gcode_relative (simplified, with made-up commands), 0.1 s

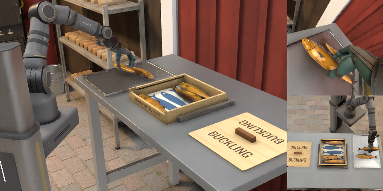R 535 -185 915, 0 0 -100, 77 -64 0, 43, tips 13 10 104, 18 66 105, 3 67 105. Base. Camera -1083 -807 1525, 87 29 -41, 29 -96 -5

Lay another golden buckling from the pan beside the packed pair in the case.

G91 G1 X-0.5 Y-2.0 Z10.4 A0.0 B0.0 C0.0 S28.6
